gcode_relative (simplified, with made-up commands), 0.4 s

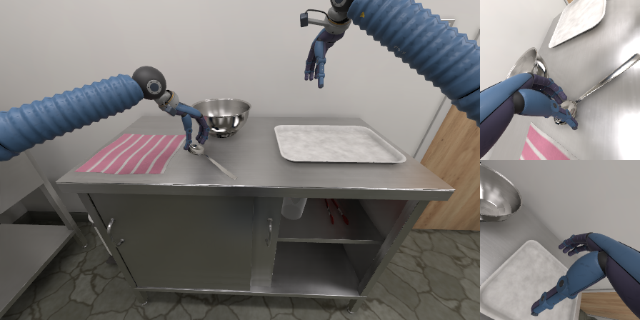R 863 -209 1158, 0 0 -100, 100 0 0, 116, tips 15 -27 139, 23 111 142, 6 111 142, -11 111 137. L 792 194 961, 0 0 -100, -71 70 0, 46, tips 14 -11 144, 23 -72 142, 6 -72 142, -10 -73 138. Camera 164 5 1283, 85 4 -53, 4 -100 -1

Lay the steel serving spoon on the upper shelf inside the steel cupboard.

T1 G91 G1 X-0.1 Y-0.1 Z0.1
T2 G91 G1 X7.0 Y-0.8 Z-12.2 A-0.2 B0.0 C0.1 S45.7
